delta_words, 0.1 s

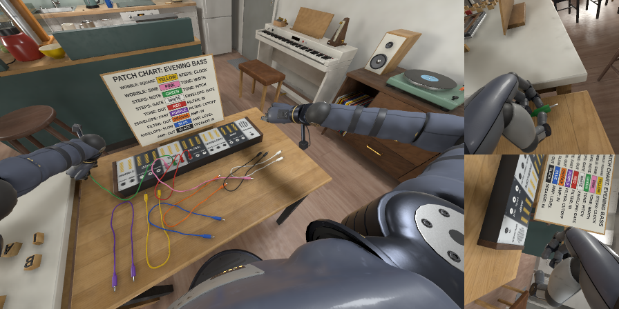R 180 429 544, 10 64 76, -99 0 13, 11, tips 18 29 107, 17 65 108, 7 43 74, -10 40 66, -21 39 59. L -628 572 370, -26 91 31, 76 -1 65, 0, tips 18 -35 106, 19 -56 108, 7 -44 63, -10 -41 57, -22 -41 52. Base. Camera 604, 0 78 63, 100 0 0

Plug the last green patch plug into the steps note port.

R right 0 open 1t500499499i500500500m500500500l500500500 L right 3 up 3 near 2 tipaway 1 ccw 1 tipright 2t501493497i501507496m500499499r500499499l500499499 B500500500
